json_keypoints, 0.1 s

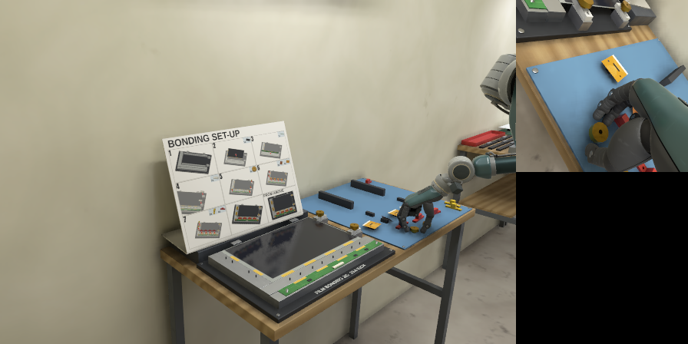R 149 -363 16, 0 0 -100, 93 -36 0, 31, tips 15 24 124, 24 70 126, 6 69 125, -10 41 66, -22 38 59. Base. Camera 693 796 565, -5 -95 -30, -100 5 1
{"arm": {"points": [149.1, -362.6, 135.6, 125.2, -353.5, 15.7, 172.7, -371.6, 15.6], "thumb": [15.2, 23.7, 124.3], "index": [23.6, 69.6, 125.6], "middle": [6.1, 69.5, 125.5], "ring": [-10.2, 40.5, 66.1], "little": [-21.6, 38.4, 59.1]}, "base": [0.0, 0.0, 0.000]}

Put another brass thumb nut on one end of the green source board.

{"arm": {"points": [149.1, -362.5, 135.6, 129.1, -354.9, 15.7, 168.7, -370.1, 15.6], "thumb": [15.2, 27.6, 124.3], "index": [23.6, 63.6, 125.6], "middle": [6.1, 64.5, 125.5], "ring": [-10.2, 40.5, 66.2], "little": [-21.3, 38.4, 59.2]}, "base": [0.1, 0.0, 0.000]}
